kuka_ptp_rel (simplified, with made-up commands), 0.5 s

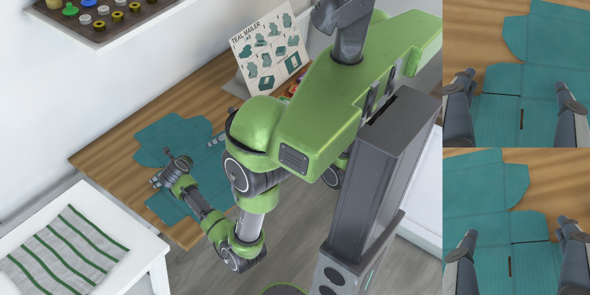R joints 13 -8 105 52 -70 62, 553 -230 915, 65 -2 -76, -11 -99 -7, 126, tips 0 -75 145, 12 74 146, -12 74 146. L joints -13 -1 97 46 -59 72, 583 40 914, 63 -12 -76, -11 -99 7, 126, tips 0 75 146, 12 -74 147, -12 -74 147. Torso joints 716. Base. Camera -318 811 2221, 46 -54 -71, -76 -65 0

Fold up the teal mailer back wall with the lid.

R: PTP_REL {A1 -1.54, A2 -1.80, A3 0.83, A4 -0.01, A5 1.32, A6 -0.02}
L: PTP_REL {A1 -0.90, A2 -2.17, A3 1.39, A4 -0.36, A5 1.37, A6 0.51}
